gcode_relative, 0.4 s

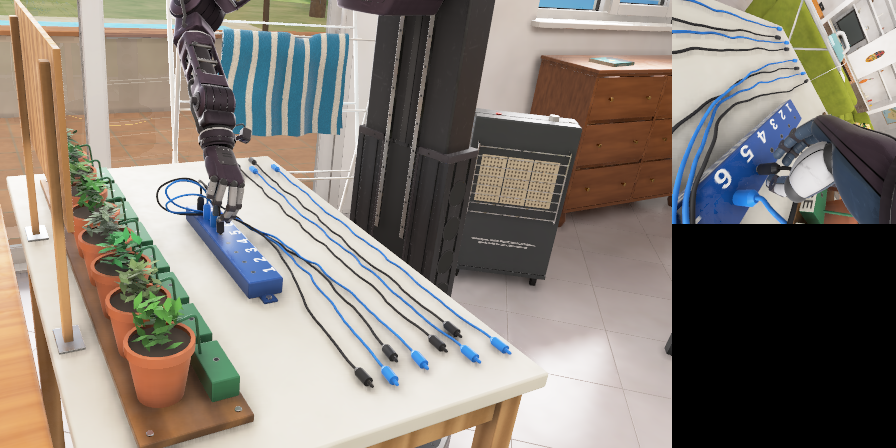R 401 -22 70, 25 -4 -97, 14 99 0, 18, tips 13 24 104, 20 55 105, 5 55 105, -8 34 55, -18 33 50. Base. Camera 1025 857 536, -66 -63 -40, -72 69 9

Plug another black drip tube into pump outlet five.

G91 G1 X-0.1 Y0.1 Z0.8 A0.0 B0.0 C0.0 S13.3
M100 (thumb) -0.1 3.9 0.0
M100 (index) 0.2 -5.7 -0.2
M100 (middle) 0.0 -4.0 0.0
